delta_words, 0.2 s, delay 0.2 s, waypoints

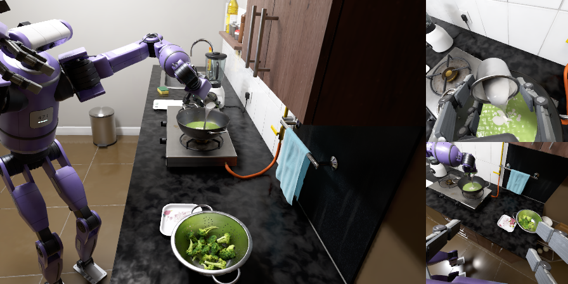R -412 225 734, 67 63 39, 45 8 -89, 128. L 26 492 1301, 47 67 57, 78 0 -63, 78. Camera 777, 3 48 88, 100 -7 0

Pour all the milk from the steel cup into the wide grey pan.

R right 0 L left 2 up 10 near 8 tipaway 10 cw 7 tipright 9 close 9
